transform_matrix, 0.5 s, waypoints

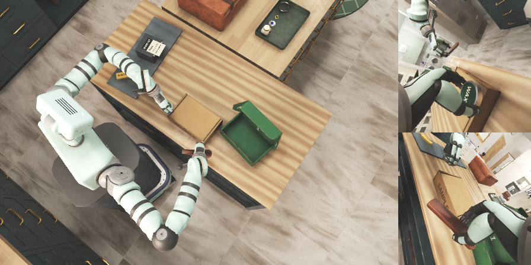R 401 -317 150, 1 0 -100, 73 68 0, 29, tips 12 18 104, 17 59 105, 3 61 105. L 425 -36 145, 20 -1 -98, 4 100 0, 51, tips 13 -7 105, 18 -71 105, 3 -70 105. Base. Camera 264 -562 1444, 15 24 -96, 77 -64 -4
right matrix: -0.681 0.732 0.007 0.401 0.732 0.681 -0.003 -0.317 -0.007 0.003 -1.000 0.150; gripper: 0.029; thumb: 0.012 0.018 0.104; index: 0.017 0.059 0.105; middle: 0.003 0.061 0.105
left matrix: -0.978 0.036 0.204 0.425 0.034 0.999 -0.010 -0.036 -0.204 -0.003 -0.979 0.145; gripper: 0.051; thumb: 0.013 -0.007 0.105; index: 0.018 -0.071 0.105; middle: 0.003 -0.070 0.105
base: 0.000 0.000 0.000

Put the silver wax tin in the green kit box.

right matrix: -0.681 0.732 0.008 0.401 0.732 0.681 0.000 -0.320 -0.005 0.006 -1.000 0.149; gripper: 0.014; thumb: 0.014 0.031 0.101; index: 0.017 0.050 0.103; middle: 0.004 0.055 0.104
left matrix: -0.978 0.036 0.205 0.425 0.035 0.999 -0.007 -0.040 -0.205 0.000 -0.979 0.145; gripper: 0.036; thumb: 0.015 -0.021 0.104; index: 0.018 -0.062 0.105; middle: 0.004 -0.065 0.104
base: 0.026 -0.117 0.070
